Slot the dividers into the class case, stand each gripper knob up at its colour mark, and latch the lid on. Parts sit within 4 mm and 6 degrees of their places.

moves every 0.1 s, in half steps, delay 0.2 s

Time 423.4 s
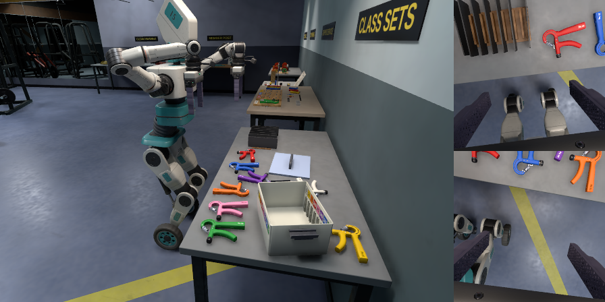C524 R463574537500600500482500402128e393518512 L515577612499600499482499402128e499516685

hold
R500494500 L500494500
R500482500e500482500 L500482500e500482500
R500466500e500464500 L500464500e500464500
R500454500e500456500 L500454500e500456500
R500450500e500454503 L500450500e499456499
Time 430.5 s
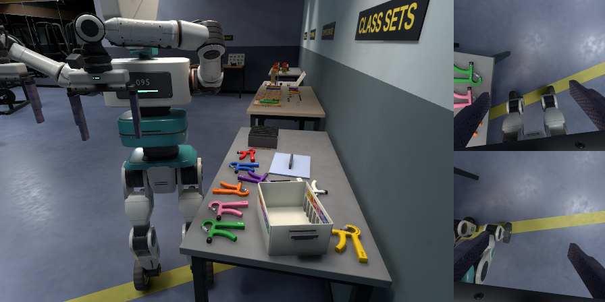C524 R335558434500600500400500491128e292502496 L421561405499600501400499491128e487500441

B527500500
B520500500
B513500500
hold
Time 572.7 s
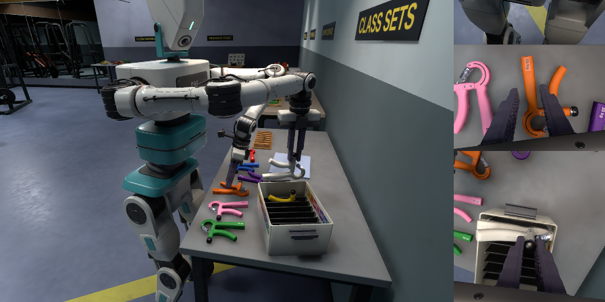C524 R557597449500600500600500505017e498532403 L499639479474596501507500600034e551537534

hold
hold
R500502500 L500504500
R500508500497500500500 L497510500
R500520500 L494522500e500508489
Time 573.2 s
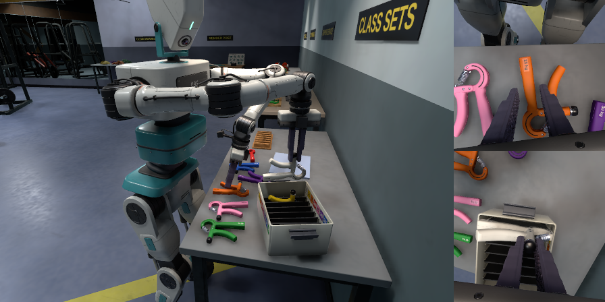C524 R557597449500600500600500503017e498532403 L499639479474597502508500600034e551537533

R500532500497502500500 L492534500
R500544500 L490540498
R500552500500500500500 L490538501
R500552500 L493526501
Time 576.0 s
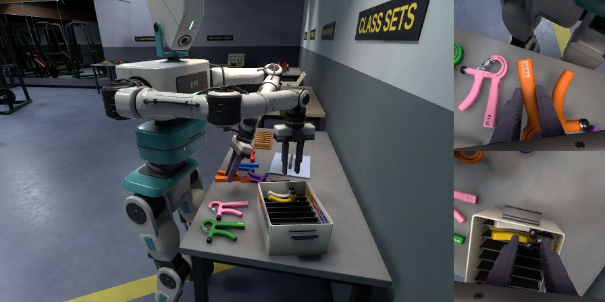C524 R553607451501600498597500523034e497536401 L499630474458589481458500591021e550538551

R435462525500412503500 L526474469506418561500
R433462526500410503500 L527472468509426567500
R432462527500410503500 L526472469512432572500
R433462526501408501500 L527470471516438579500
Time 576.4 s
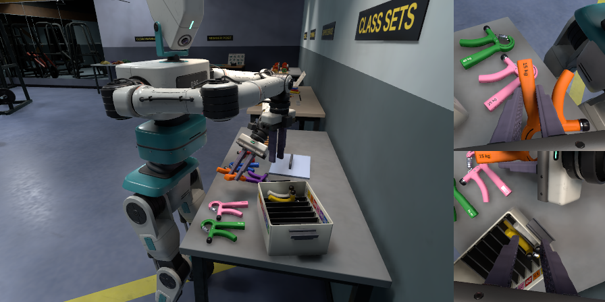C524 R539598457501600499562501578034e495531396 L506625467442567453420465549021e545547566

R433462526501408501500 L529470472517444584500
R433462526500410503500 L530468471519452588500
R433464526500412503500 L529468472519458591500
R437466525500416503500 L529468475517468587500
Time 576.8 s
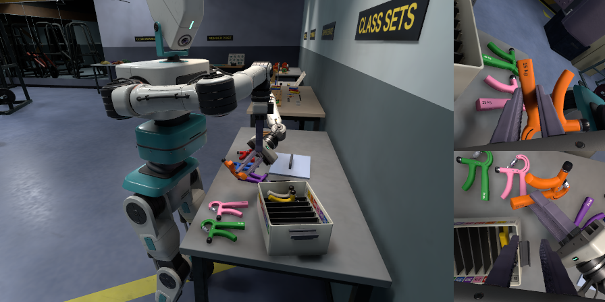C524 R526590462501600499505500600034e493529394 L511619462435539435440421513021e541556570

R446470519500426503500 L526472478514478578500
R463482514501450501500 L519480485509488555500
R480496508501472501500 L509490492505494528500
R490508504 L503496497503498511500
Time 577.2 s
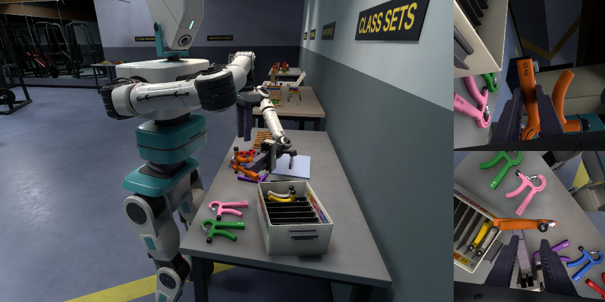C524 R512583467501600500445500584034e493526395 L518613456436505423501400493021e540566566

R497516503
R500514500500500500500
hold
hold
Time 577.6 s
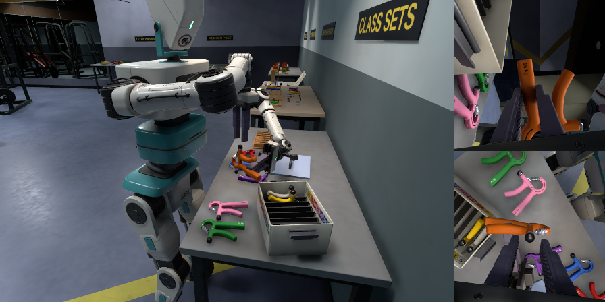C524 R511585467500600500441500581034e494527395 L518612456437502422506401492021e539567565

hold
R500504500
R499510501499498501500
R497524500
R500536500500500500500
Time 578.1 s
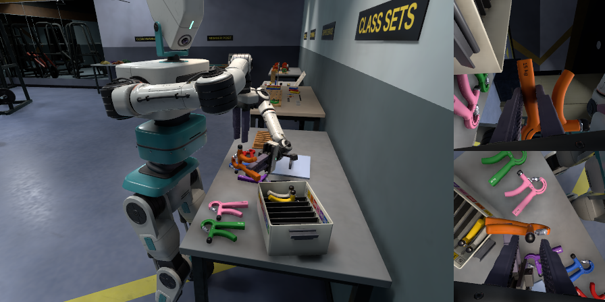C524 R511586467500600500441500581034e494528395 L518612456437503422506401492021e540567566

R500542500
R500540500
R500526500
R500514500
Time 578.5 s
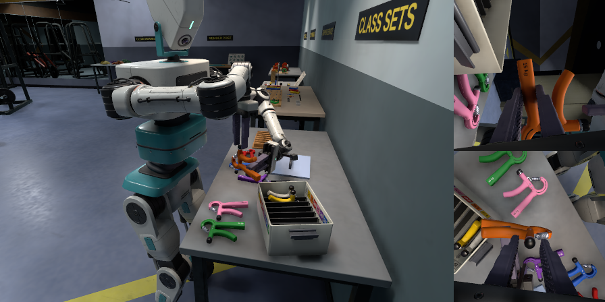C524 R511594467499600500440500580034e494532394 L518612456437503422506401492021e540567566

hold
hold
R500500500500500500466
hold
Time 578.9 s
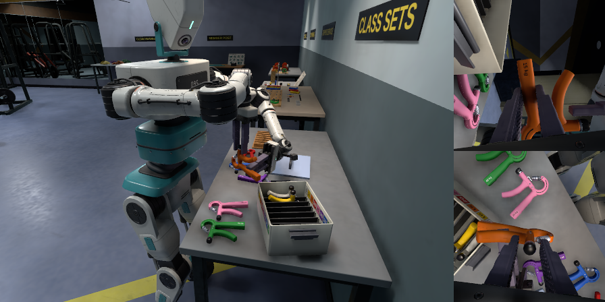C524 R511597467500600500440500580034e494533394 L518612456437503422506400492021e540567566

hold
hold
hold
hold
hold
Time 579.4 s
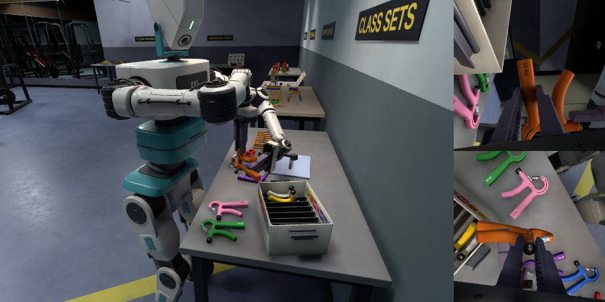C524 R511597467500600500440500580017e494533394 L518612456437503422506401492021e540567566

hold
L500500500500500500513
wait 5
L501500501
L506500506
L517500520
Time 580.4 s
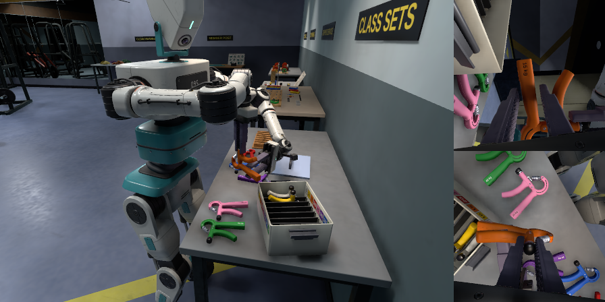C524 R511597467500600500440500580017e494533394 L518612456437503422506401492034e540567566

L531498537
R501500499500504500500 L539498551
R509500494500510500500 L540502559501500496500
R521500485500528500500 L532510567504500485500
